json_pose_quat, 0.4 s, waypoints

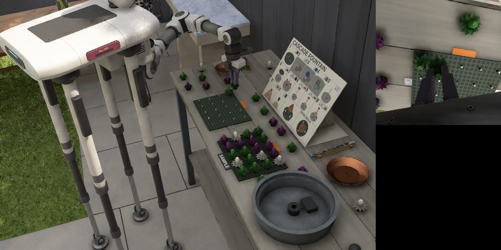R 568 -231 920, 0 -1 -100, -1 -100 1, 12. Base. Camera -568 -1480 1959, 45 66 -60, 78 -62 -10
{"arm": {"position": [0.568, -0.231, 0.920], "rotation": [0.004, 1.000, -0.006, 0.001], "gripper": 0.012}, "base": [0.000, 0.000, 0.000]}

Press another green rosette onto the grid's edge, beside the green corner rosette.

{"arm": {"position": [0.548, -0.237, 0.889], "rotation": [0.001, 1.000, 0.001, -0.004], "gripper": 0.000}}
